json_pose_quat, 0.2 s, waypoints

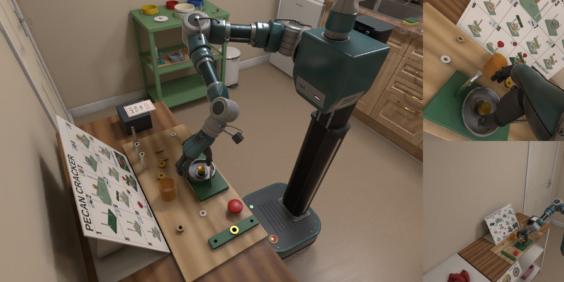R 517 7 69, 3 0 -100, 99 10 3, 82, tips 15 0 125, 24 94 126, 7 99 126, -10 40 66, -21 39 59. Base. Camera 728 528 746, -32 -64 -70, -90 44 2
{"arm": {"position": [0.517, 0.007, 0.069], "rotation": [0.010, 0.672, 0.740, 0.012], "gripper": 0.082, "thumb": [0.015, 0.000, 0.125], "index": [0.024, 0.094, 0.126], "middle": [0.007, 0.099, 0.126], "ring": [-0.010, 0.040, 0.066], "little": [-0.021, 0.039, 0.059]}, "base": [0.000, 0.000, 0.000]}

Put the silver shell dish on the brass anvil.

{"arm": {"position": [0.532, 0.009, 0.073], "rotation": [0.005, 0.731, 0.682, 0.023], "gripper": 0.080, "thumb": [0.015, 0.001, 0.124], "index": [0.024, 0.092, 0.125], "middle": [0.007, 0.096, 0.125], "ring": [-0.009, 0.040, 0.066], "little": [-0.021, 0.039, 0.060]}}
